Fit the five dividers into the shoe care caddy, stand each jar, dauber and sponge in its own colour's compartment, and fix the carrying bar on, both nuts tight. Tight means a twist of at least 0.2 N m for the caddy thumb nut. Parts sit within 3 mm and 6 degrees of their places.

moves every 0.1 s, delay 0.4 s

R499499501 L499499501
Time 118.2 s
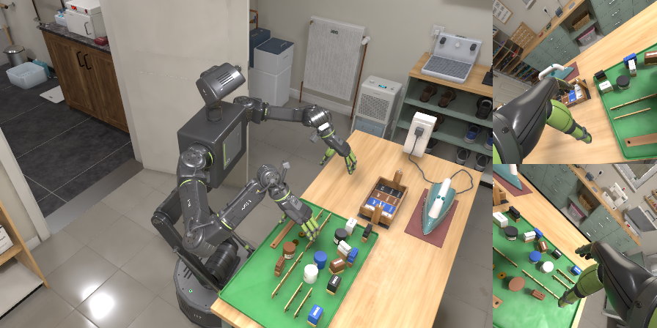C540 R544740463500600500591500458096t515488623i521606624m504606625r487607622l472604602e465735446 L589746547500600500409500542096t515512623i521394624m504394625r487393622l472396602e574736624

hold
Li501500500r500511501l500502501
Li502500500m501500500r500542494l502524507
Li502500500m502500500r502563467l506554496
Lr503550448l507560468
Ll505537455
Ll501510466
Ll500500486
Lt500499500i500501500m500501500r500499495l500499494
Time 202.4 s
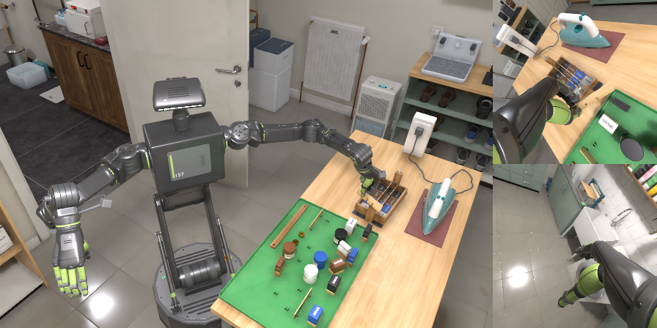C540 R393722404500600500521500402096t515488623i521606624m504606625r487607622l472604602e347726465 L621767535482597486420477444000t515460624i524446625m506446625r490457556l478458551e569730592

L518537523499491500500t501487495i499506497m500506496
L511538514500494500500t501486495i499507497
L504533507m499507497
L500519503500499499500
hold
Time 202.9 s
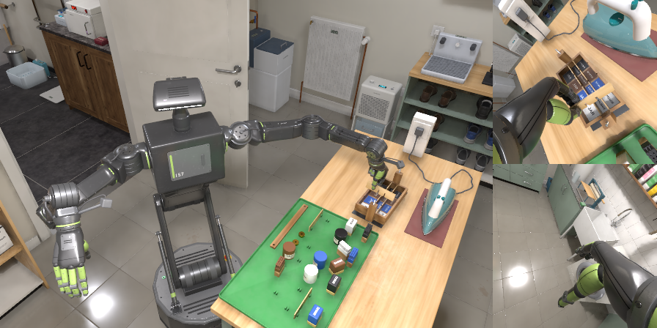C540 R393722404500600500521500402096t515488623i521606624m504606625r487607622l472604602e347726465 L636781553483596478437473427000t515460624i524446625m506446625r490457556l478458551e568730594

L498498501t501489496i498505498m500506497
Lt501491497i499504499m500505498
hold
hold
L499498499
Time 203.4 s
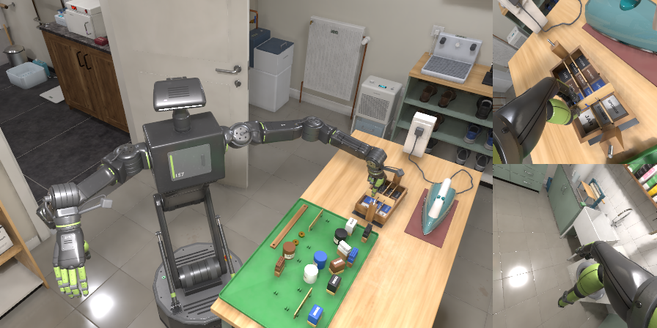C540 R393722404500600500521500402096t515488623i521606624m504606625r487607622l472604602e347726465 L638790555484596478439473426000t515459624i524446625m506446625r490457556l478458551e568731594

L498498499
hold
hold
hold
L497502501
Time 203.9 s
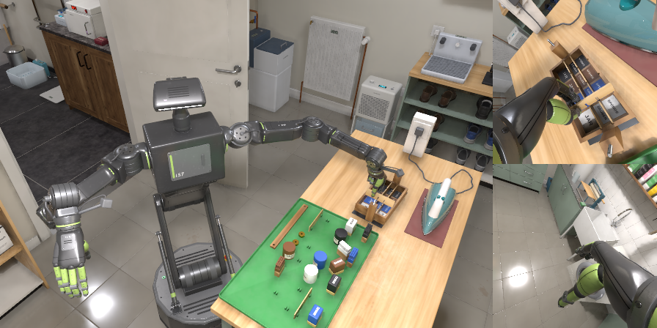C540 R393722404500600500521500402096t515488623i521606624m504606625r487607622l472604602e347726465 L638790555484596478439473426000t515460624i524446625m506446625r490457556l478458551e568731594

L496506502501499499500
L497506502
L499503501
L499501501500500501500
L498501501
L499500502501500501500
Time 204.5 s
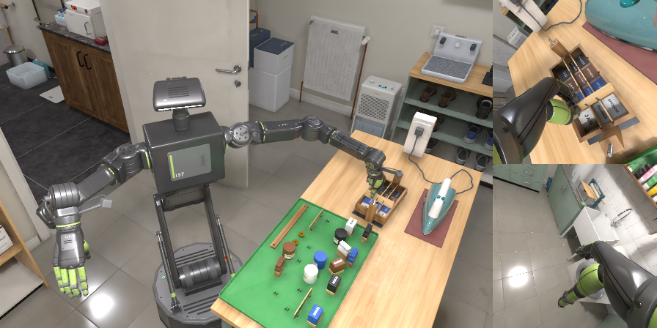C540 R393722404500600500521500402096t515488623i521606624m504606625r487607622l472604602e347726465 L637792555485596479439474425000t515460624i524446625m506446625r490457556l478458551e568731594

L500499502
L500498501502500498500
L499498500505500495500
L497499499509500492500
L495500497513500490500
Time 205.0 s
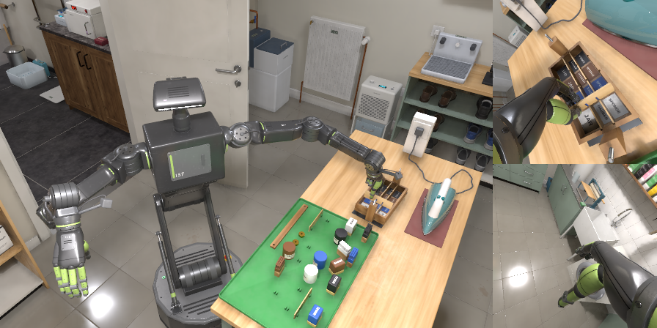C540 R393722404500600500521500402096t515488623i521606624m504606625r487607622l472604602e347726465 L637794556483597480440474425000t515460624i524446625m506446625r490457556l478458551e568732593

L494502495514500489500i498505498m500505497
L494503495513499489500t501489496i498506498m500506497
L496501497508499492500t501491497i499505498m500505497
L498499499503500497500
hold
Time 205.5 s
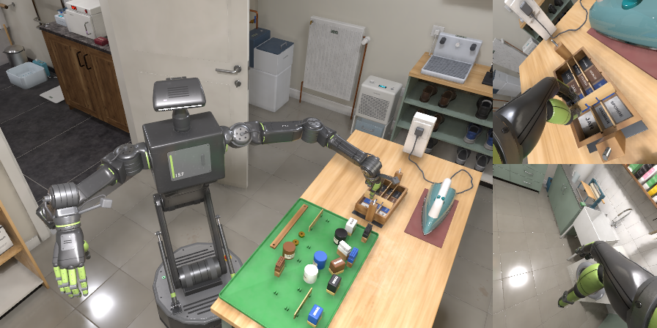C540 R392722404500600500521500402096t515488623i521606624m504606625r487607622l472604602e347726465 L637794555494600493437491423000t515460624i524446625m506446625r490457556l478458551e568733593

hold
L498504500501500500500t501489496m499506497
L498510500503500499500t501485494i498507497m499508496e501502494
L499512500e501502494
L499511501t501488496i498506498m500506497e500505497
